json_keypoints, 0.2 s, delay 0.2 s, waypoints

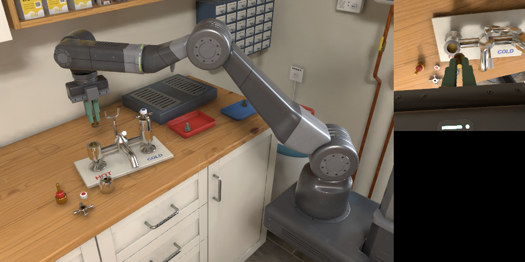R 637 381 192, -1 -1 -100, -19 -98 1, 8. Camera -264 785 708, 63 -58 -52, -68 -73 -2
{"arm": {"points": [637.4, 381.3, 311.6, 639.3, 394.6, 191.5, 634.0, 366.6, 191.7]}}

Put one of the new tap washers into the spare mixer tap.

{"arm": {"points": [639.0, 400.0, 260.2, 641.1, 409.9, 140.2, 637.2, 389.8, 140.2]}}
